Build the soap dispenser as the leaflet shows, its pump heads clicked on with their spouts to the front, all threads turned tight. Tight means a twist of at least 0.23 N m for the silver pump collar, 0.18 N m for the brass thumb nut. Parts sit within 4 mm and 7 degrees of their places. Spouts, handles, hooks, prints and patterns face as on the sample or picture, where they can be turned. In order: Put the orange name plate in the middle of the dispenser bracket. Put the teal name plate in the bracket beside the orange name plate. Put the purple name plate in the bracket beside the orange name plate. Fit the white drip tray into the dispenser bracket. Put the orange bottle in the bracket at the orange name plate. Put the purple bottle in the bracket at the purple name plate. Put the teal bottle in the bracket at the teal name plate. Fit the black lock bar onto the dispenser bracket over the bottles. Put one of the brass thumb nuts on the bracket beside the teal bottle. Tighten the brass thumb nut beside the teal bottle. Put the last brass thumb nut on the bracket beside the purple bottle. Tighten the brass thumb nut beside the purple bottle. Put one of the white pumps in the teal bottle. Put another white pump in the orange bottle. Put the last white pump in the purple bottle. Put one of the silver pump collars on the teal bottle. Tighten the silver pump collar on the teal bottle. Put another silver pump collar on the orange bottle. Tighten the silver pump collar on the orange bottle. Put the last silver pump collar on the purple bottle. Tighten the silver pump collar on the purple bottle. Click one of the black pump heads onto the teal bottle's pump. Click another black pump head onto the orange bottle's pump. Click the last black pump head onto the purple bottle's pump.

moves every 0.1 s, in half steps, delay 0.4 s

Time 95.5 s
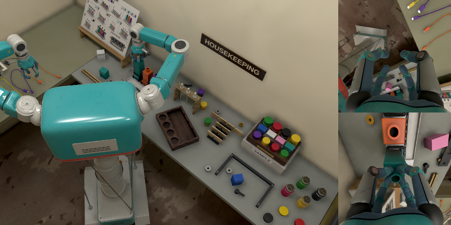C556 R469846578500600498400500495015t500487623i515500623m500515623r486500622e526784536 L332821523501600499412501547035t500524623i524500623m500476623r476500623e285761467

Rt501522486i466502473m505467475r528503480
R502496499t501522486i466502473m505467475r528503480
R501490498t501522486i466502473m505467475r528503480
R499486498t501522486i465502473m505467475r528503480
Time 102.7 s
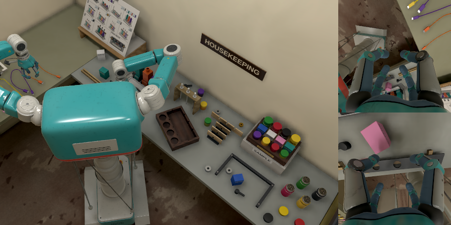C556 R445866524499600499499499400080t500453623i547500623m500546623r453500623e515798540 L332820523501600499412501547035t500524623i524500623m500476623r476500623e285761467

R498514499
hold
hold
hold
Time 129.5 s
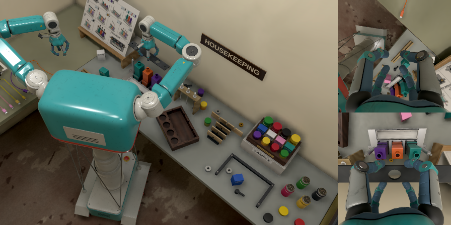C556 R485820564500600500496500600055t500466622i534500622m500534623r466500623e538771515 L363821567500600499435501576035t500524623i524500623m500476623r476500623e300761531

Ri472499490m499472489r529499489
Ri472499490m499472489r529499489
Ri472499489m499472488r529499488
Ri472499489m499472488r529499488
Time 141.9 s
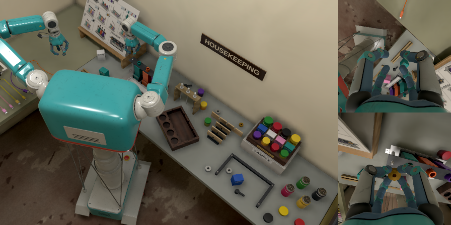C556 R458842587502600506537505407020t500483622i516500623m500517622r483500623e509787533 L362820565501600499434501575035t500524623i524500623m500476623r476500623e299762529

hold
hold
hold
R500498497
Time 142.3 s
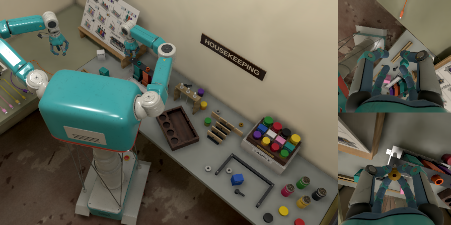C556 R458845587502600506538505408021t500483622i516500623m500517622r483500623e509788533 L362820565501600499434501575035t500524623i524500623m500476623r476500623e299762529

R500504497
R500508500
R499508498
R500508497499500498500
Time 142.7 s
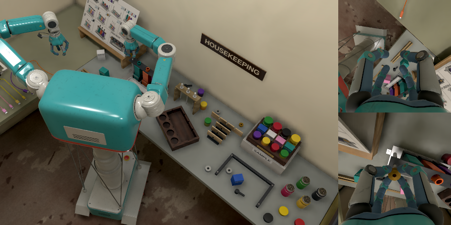C556 R458845587502600506538505408021t500483622i516500623m500517622r483500623e509788533 L362820565501600499434501575035t500524623i524500623m500476623r476500623e299762529

R500508497
R499508498
R499508498
R500508497
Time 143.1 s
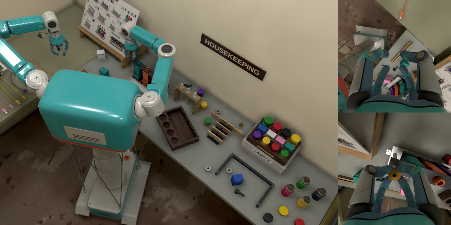C556 R459847587502600506538505408021t500483622i516500623m500517622r483500623e509790533 L362820565501600499434501575035t500524623i524500623m500476623r476500623e299762529

R500508497
R499508498
R499508498
R500508500
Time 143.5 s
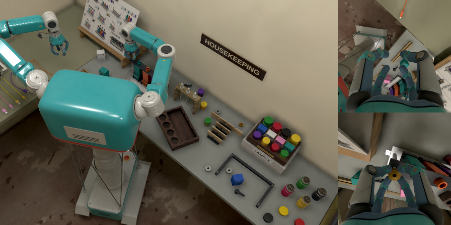C556 R458849587502600506538505407021t500483622i516500623m500517622r483500623e508791533 L362820565501600499434501575035t500524623i524500623m500476623r476500623e299762529

R502508499
R500508500i485499493m499486493r514499493e499498498
R500498500t500510495i483499491m499484492r517499492e500500500
Rt500511495i482499490m499483491r518499491
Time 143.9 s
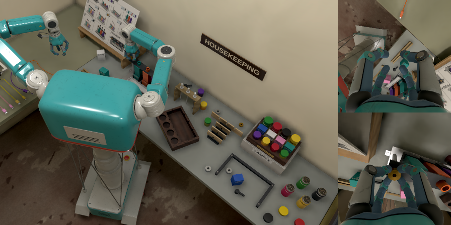C556 R458852587502600506538504408021t500483622i516500623m500517622r483500623e508792533 L362820565501600499434501575035t500524623i524500623m500476623r476500623e299762529

Ri482499490m499483491r518499491
Ri482499491m499483491r518499491
Ri482499491m499483491r518499491
hold
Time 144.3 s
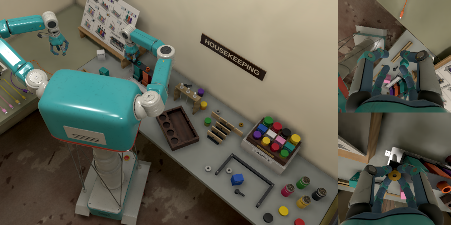C556 R458852587502600506538504408020t500483622i516500623m500517622r483500622e508792533 L362821565501600499434501575035t500524623i524500623m500476623r476500623e299762529

R500498500500502500500t500512494i480499489m499481490r519499490
R500498500501532502500t500515491i476499485m499477486r524499486
R500500500504576505500t500516491i475499484m499476485r525499485
R500500500503602508500i475499485m499476485r525499485
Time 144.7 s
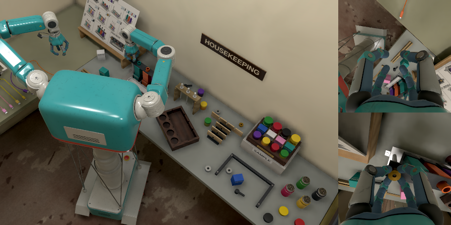C556 R458852587502600506538505408020t500483622i516500623m500517622r483500622e508792533 L362820565501600499434501575035t500524623i524500623m500476623r476500623e299762529

R500500500502610506500t500516491i474499484m499475484r526499484
R500500500502610506500t500517490i474499483m499475484r526499483
R500500500502610506500i474499483m499475484r526499483e500500500
R500500500503610508500i473499483m499475484r526499483
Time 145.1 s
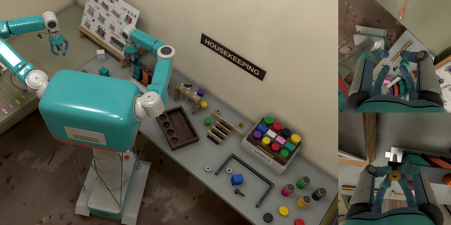C556 R458852587502600506501506400020t500484622i516500623m500517622r483500622e509793533 L362820565501600499434501575035t500524623i524500623m500476623r476500623e299762529

R500500500505610506500
R500500500502610506500t500518489m499474483r527499482
R500500500502610506500m499474483r528499482
R500500500505610506500i472499483m499473483r528499482e500500500
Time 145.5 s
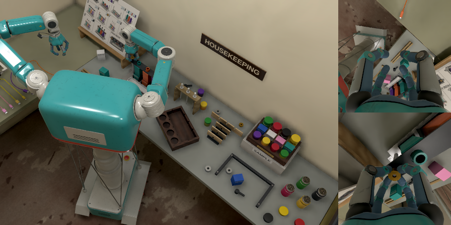C556 R458853587502600506427505432019t500484622i516500622m500516622r483500622e508794533 L362821565501600499434501575035t500524623i524500623m500476623r476500623e299762529

R501500502505610506500i472499482m499473482r528499481
R501500502503610508500i472499482m499473482r528499481
R501500502503610508500
R501500502502610506500
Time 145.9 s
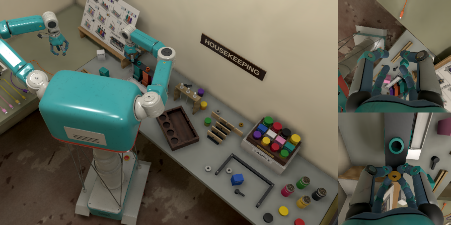C556 R458853587502600506400502508019t500484622i516500622m500516622r483500622e508795533 L362820565501600499434501575035t500524623i524500623m500476623r476500623e299762529

R501500502504610505500t500518489i471499481r529499480
R501500502505610506500t500519489i471499481m499472481r529499480e503500500
R501500502505610506500
R501500502504610505500
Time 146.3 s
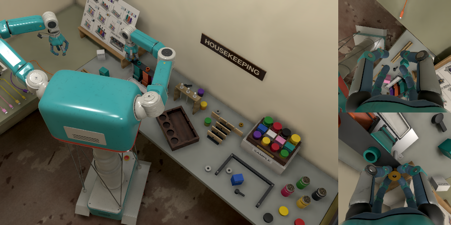C556 R458853587502600506439497579019t500484622i516500622m500517622r483500622e508796533 L362820565501600499434501575035t500524623i524500623m500476623r476500623e299762529

R503500500502610506500
R503500500505610506500
R503500500505610506500
R503498500504610505500
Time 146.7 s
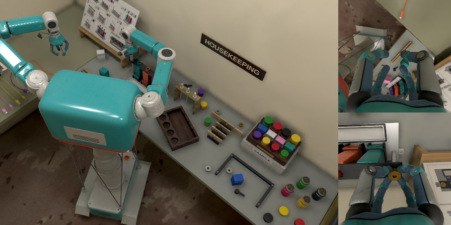C556 R458853587502600506517494598019t500484622i516500622m500517622r483500622e508797533 L362820565501600499434501575035t500524623i524500623m500476623r476500623e299762529

R503498500502610506500t500517490i473500483m499474483r527500482e497506500
R503498500504610505500t500508496i487500494m500487494r513500494
R502496499504608505500t500499500i500500501m500501500r500500501
R502496499502578503500t500498500i502500500m500502500r499500500
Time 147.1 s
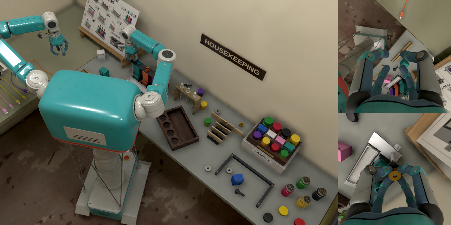C556 R458853587502600506589496544019t500484622i516500622m500517622r483500622e508800532 L362820565501600499434501575035t500524623i524500623m500476623r476500623e299762529

R500498500501532502500t500498500i502500500m500503500r497500500
R500498500502478499500t500497500i503500499m500503500r497500499e503494500
R502498499499426496500t500494500i508500499m500506500r494500499
R500498497498400494500t500494501i507500500r493500500
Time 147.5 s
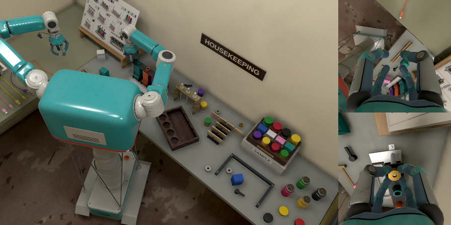C556 R458853587502600506596499473023t500482622i517500624m500518623r481500623e508801532 L362821565501600499434501575035t500524623i524500623m500476623r476500623e299762529

R499496498498394494500r495500501
R499496498498394494500m500503501e500486503
R499498498497394492500
R499498498497394492500t500499500i501500500
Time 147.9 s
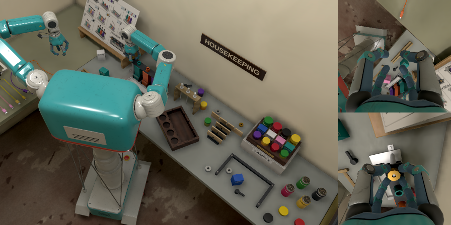C556 R459853587502600506600497506031t500478622i522500622m500522622r478500622e508800532 L362820565501600499434501575035t500524623i524500623m500476623r476500623e299762529

R499496498498394494500
R500496497498392494500
R500498497498394494500
R499498498498394494500e500488503
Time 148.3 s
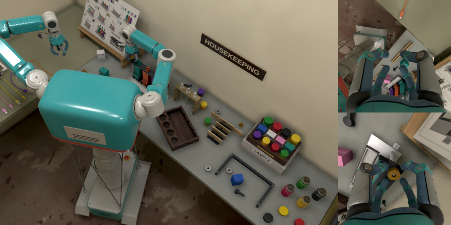C556 R459853587503600506565494576037t500475623i525500623m500526623r474500623e508798533 L362820565501600499434501575035t500524623i524500623m500476623r476500623e299762529

R499496498497394492500
R500496497497394492500
R500498497496394495500
R502498499496394495500
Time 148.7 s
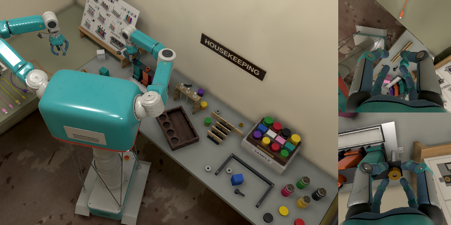C556 R458853587502600506489494599038t500474623i526500623m500526623r474500623e509797533 L362820565501600499434501575035t500524623i524500623m500476623r476500623e299762529

R500496500498394494500
R499496498500394493500e498492501
R499498498498394494500
R500498497498394494500
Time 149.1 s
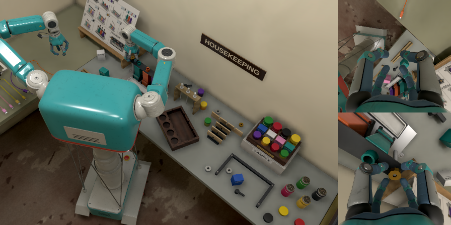C556 R459853587502600506420498560038t500474623i526500623m500526623r474500623e509796533 L362820565501600499434501575035t500524623i524500623m500476623r476500623e299762529

R500498497498394494500t500501500i499500500m500498500r502500500
R500496500498394494500t500509500i490500500m500495500r505500500e498490501
R499496498498394494500t500510500m500495500r505500500
R500498497498394494500t500505500i495500500m500495500r506500500
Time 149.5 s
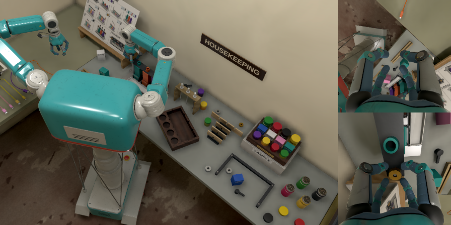C556 R458853587502600506403503474038t500474623i526500623m500526623r474500623e509795533 L362820565501600499434501575035t500524623i524500623m500476623r476500623e299761529

R500498497498396494500t500503500i496500500m500494500r506500500
R499496498499424496500t500499500i500500499r506500500
R499496498500464497500t500508497i488500495m500489495r511500495
Rt500517491i476500486m500477486r523500486
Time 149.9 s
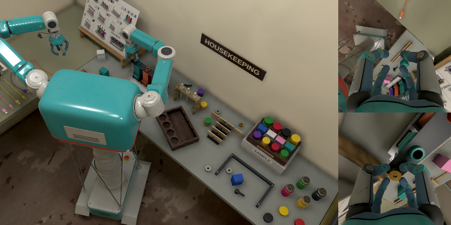C556 R459853587502600506452506412026t500482623i519500623m500521623r478500623e509794533 L362820565501600499434501575035t500524623i524500623m500476623r476500623e299761529

Rt500519490i474500484m500475484r524500484
Rt500513493i481500490m500482490r517500490
Rt500512494i482500491m500484491r516500491
Rt500511494i483500491
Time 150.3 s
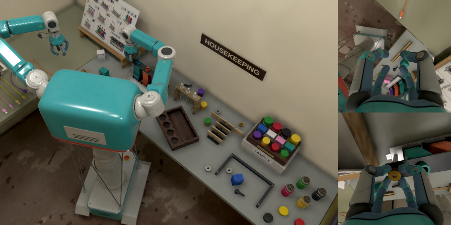C556 R459853587502600506486506401020t500484623i516500622m500517623r483500623e509794533 L362820565501600499434501575035t500524623i524500623m500476623r476500623e299761529

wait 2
R499494498
hold
Rt500512494i481500490m500483491r517500491
hold
Rt500513493i480500489m500482490r518500490
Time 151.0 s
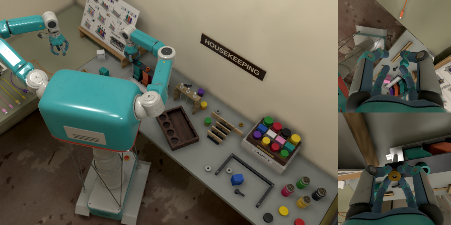C556 R459853587502600506485506401020t500484623i516500622m500517622r483500622e508794533 L362820565501600499434501575035t500524623i524500623m500476623r476500623e299761529

R499494498500512500500
R500494497502554503500m500481490
R500494497502592506500t500514492i479501488r519501489e503496500
R499494498502606506500m499480489
R499494498502608506500r520501489
R499494498503608508500t500515492i478501487r520501489
R500494500505608506500i478501487
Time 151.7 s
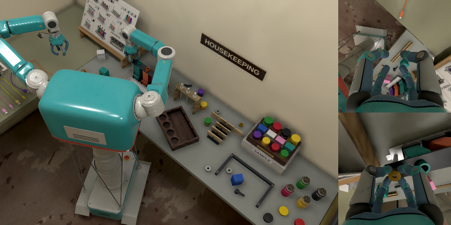C556 R459853587502600506458507409020t500484622i516500622m500517622r483500622e509794533 L362821565501600499434501575035t500524623i524500623m500476623r476500623e299762529

R500494500504610505500i478501487r520501489e499500498
R500494500502610506500i478501487m499479489r520501489
R500494500503608508500t500514492i478501487m499480489r520501489
R500494500505608506500e503500500
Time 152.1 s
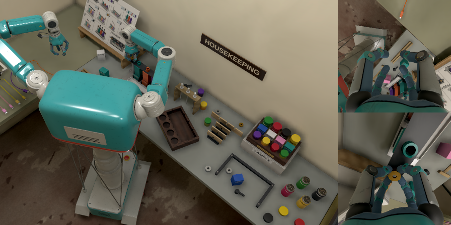C556 R459853587502600506402503478020t500484622i516500622m500517622r483500622e509795533 L362820565501600499434501575035t500524623i524500623m500476623r476500623e299762529

R501494502504610505500i479501488m499480489r519501489
R501494502504610505500
R501494502505610506500i479501487m499480488r519501488
R501494502505610506500i478501487m499480488r520501488
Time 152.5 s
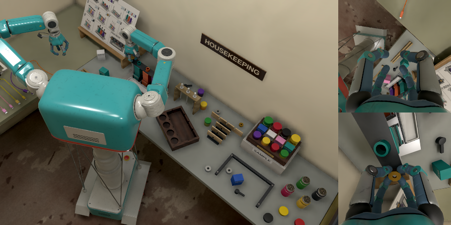C556 R458853587502600505413499549020t500484622i516500622m500517623r483500623e508796533 L362821565501600499434501575035t500524623i524500623m500476623r476500623e299762529

R501494502505608506500i478501487m499479488r520501489e502502499
R503494500505608506500t500515491i477501486m499479487r520501488
R503494500504610505500i477501486m499479487r521501488
R503494500504610505500i477501486m499478487r521501488
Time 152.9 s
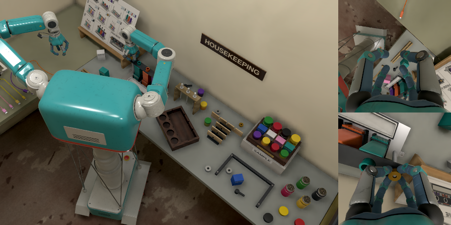C556 R458853587502600505477495597020t500484622i516500622m500517623r483500622e508797533 L362820565501600499434501575035t500524623i524500623m500476623r476500623e299762529

R503494500504610505500t500516491i475501485m499477486r522501487e502502499
R503494500505610506500t500517490i474501483m499476485r524501485
R503492500505608506500i474501483m499475484r524502485
R503492500504610505500t500512494i482501490m499483491r516501491
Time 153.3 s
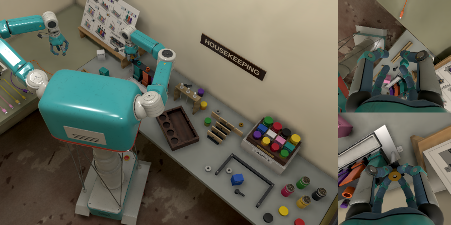C556 R458853587502600505564494576020t500484622i516500622m500517623r483500622e508799532 L362821565501600499434501575035t500524623i524500623m500476623r476500623e299761529

R503494500504610505500t500503499i496500498m500496498r504500498e499506498
R503494498504596505500t500499500i501500500m500501500r499500500
R503494498502556503500t500498500i502500500m500502500r498500500
R502494499500508500500t500497500i503500500m500503500r497500500
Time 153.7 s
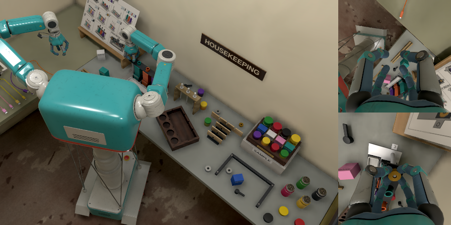C556 R458853587502600506600498504020t500484622i516500622m500517623r483500622e508800532 L362820565501600499434501575035t500524623i524500623m500476623r476500623e299762529

R502496499499452496500t500495500i506500500m500505500r495500500
R499498498498412494500t500493500i507500500m500506500r494500500e501488502
R499498498498398494500t500495500i506500500m500505500
R500498497498396494500t500497500r497500500
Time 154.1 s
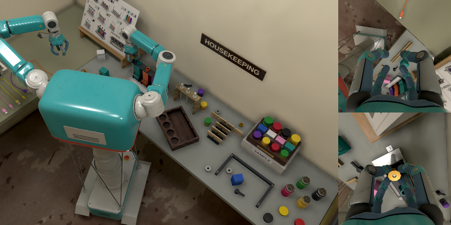C556 R459853587502600506592501460024t500481623i518500623m500519623r480500623e508801532 L362820565501600499434501575035t500524623i524500623m500476623r476500623e299761529

R500498497498396494500
R499496498496398495500
R499496498495398494500e497486502
R498498497498396494500i501500500
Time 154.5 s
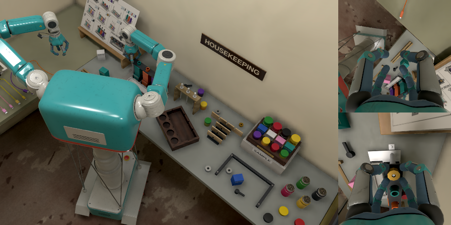C556 R459853588502600506597496523036t500475623i524500623m500525623r474500623e508799532 L362821565501600499434501575035t500524623i524500623m500476623r476500623e299762529

R500498497498396494500
R500498497498396494500
R499496498498398494500
R499496498498396494500
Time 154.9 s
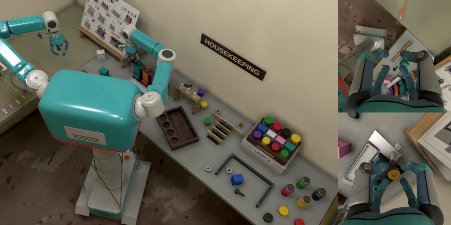C556 R459853588502600506552494585038t500474623i525500623m500526623r474500623e508797533 L362821565501600499434501575035t500524623i524500623m500476623r476500623e299762529

R502498499498396494500e500492500
R502498499498396494500
R499496498498398494500
R499498498497398492500
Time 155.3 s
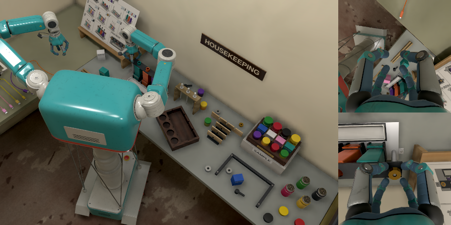C556 R458853587502600506476495597038t500474623i526500623m500526623r474500623e509797533 L362820565501600499434501575035t500524623i524500623m500476623r476500623e299762529

R499496498498396494500e498492501
R500496497498396494500
R500496497498396494500
R499498498498396494500t500505500i495500500m500495500r505500500
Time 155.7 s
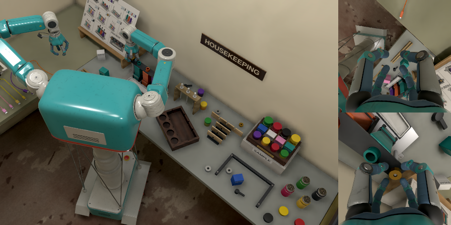C556 R459853587502600506414499551038t500474623i526500623m500526623r474500623e508796533 L362821565501600499434501575035t500524623i524500623m500476623r476500623e299761529

R499498498498396494500m500496500
R499498498498398494500t500510496i485500494m500485494r515500494e500494500
R502496499498396494500t500503500i497500500m500496500r503500500
R502496499498408494500t500503501i497500501m500497501r503500501
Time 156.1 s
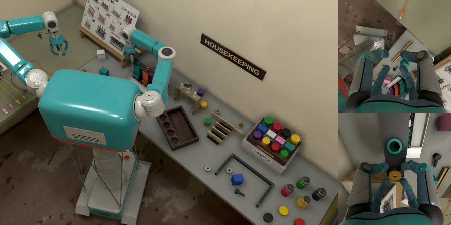C556 R459853587502600506403504475038t500475623i526500623m500526623r474500623e508795533 L362820565501600499434501575035t500524623i524500623m500476623r476500623e299761529

R502496499499446496500t500504498i492500497m500491496r508500497
R502498499499482498500t500517490i475500484m500474484r525500484
R500498497500496500500t500518488i473500481m500472480r528500481
Rt500517489i474500482m500472481
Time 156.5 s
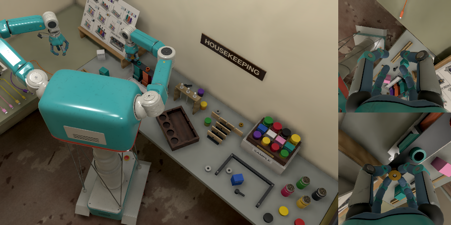C556 R458853587502600506455506411025t500481622i519500622m500519623r481500622e508794533 L362820565501600499434501575035t500524623i524500623m500476623r476500623e299761529

Rt500517489m500472481r527500481
Rt500518489i473500482r528500481
R502496499500514500500t500519488i472500481m500471480r529500480
R500496497502552503500i471500480m500470479r530500479
